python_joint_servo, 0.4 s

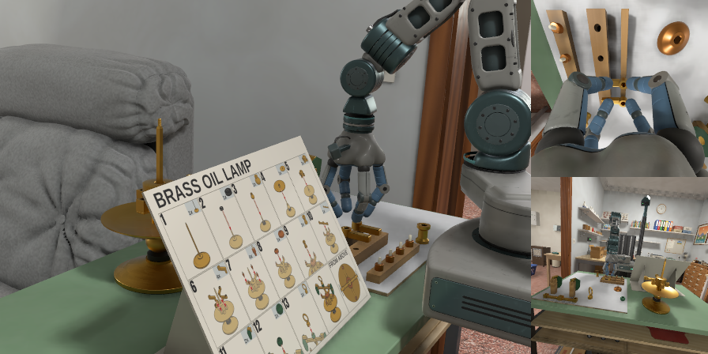R joints 56 -65 4 139 0 37 54, 404 -96 92, 0 0 -100, 71 -70 0, 38, tips 0 -28 158, 28 0 157, 0 29 157, -29 0 158. Torso joints 589. Base. Camera -136 1074 498, 52 -81 -26, -84 -55 4
arm.servo_j([0.976, -1.143, 0.065, 2.428, 0.005, 0.648, 0.941])
arm.gripper.move(0.038)
arm.move_thumb(0.000, -0.028, 0.158)
arm.move_index(0.028, 0.000, 0.157)
arm.move_middle(0.000, 0.029, 0.157)
arm.move_ring(-0.029, 0.000, 0.158)
torso.move(0.589)
base.move(0.000, 0.000, 0.000)

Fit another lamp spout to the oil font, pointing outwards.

arm.servo_j([1.084, -1.272, 0.246, 2.381, 0.004, 0.512, 0.963])
